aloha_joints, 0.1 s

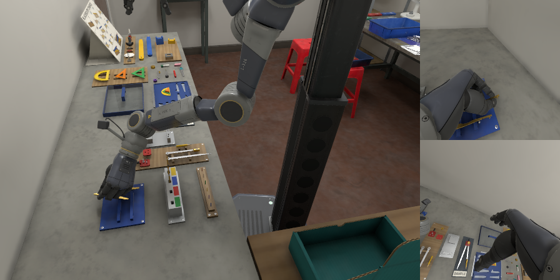R joints -77 65 53 116 -64 -98 -19, 427 -43 469, 0 0 -100, 100 0 0, 96, tips 15 -12 123, 21 106 124, 4 106 125, -13 107 122, -28 104 102. L joints -1 19 -13 44 -53 -64 158, 541 302 46, 60 16 -78, 26 -97 0, 0, tips 15 -37 124, 16 -53 126, 7 -44 71, -10 -41 63, -21 -39 57. Torso joints 766. Base. Camera 187 850 700, 5 -78 -62, -100 -7 0
[-0.022, 0.336, -0.230, 0.774, -0.927, -1.113, 2.753, 0.00, 0.015, -0.037, 0.124, 0.016, -0.053, 0.126, 0.007, -0.044, 0.071, -0.010, -0.041, 0.063, -0.021, -0.039, 0.057, -1.348, 1.140, 0.919, 2.022, -1.117, -1.715, -0.332, 1.00, 0.015, -0.012, 0.123, 0.021, 0.106, 0.124, 0.004, 0.106, 0.125, -0.013, 0.107, 0.122, -0.028, 0.104, 0.102, 0.766, 0.000, 0.000, 0.000]

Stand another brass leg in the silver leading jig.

[-0.020, 0.296, -0.238, 0.829, -0.956, -1.121, 2.779, 0.00, 0.015, -0.039, 0.124, 0.017, -0.051, 0.125, 0.006, -0.044, 0.071, -0.010, -0.041, 0.063, -0.021, -0.039, 0.057, -1.349, 1.140, 0.918, 2.023, -1.117, -1.716, -0.332, 1.00, 0.015, -0.012, 0.123, 0.021, 0.106, 0.124, 0.004, 0.106, 0.125, -0.013, 0.107, 0.122, -0.028, 0.104, 0.102, 0.766, 0.000, 0.000, 0.000]
